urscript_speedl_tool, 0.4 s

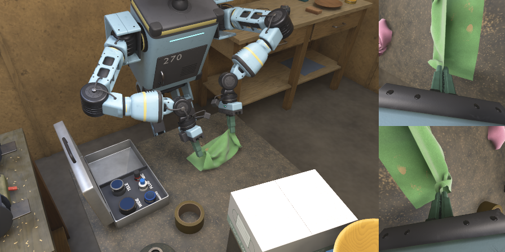R 36 866 854, 35 88 -32, 46 -45 -77, 2. L 177 852 979, 10 89 -45, -45 44 77, 2. Base. Camera 930, 0 65 76, 100 0 0

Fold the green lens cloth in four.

speedl(in_tool([0.003, -0.049, 0.015, -0.20, 0.00, -0.03]), a=5) # right
rq_move(248) # right
speedl(in_tool([-0.003, 0.081, 0.019, 0.23, 0.00, 0.03]), a=5) # left
rq_move(248) # left
set_base([0.000, 0.000, 0.000])
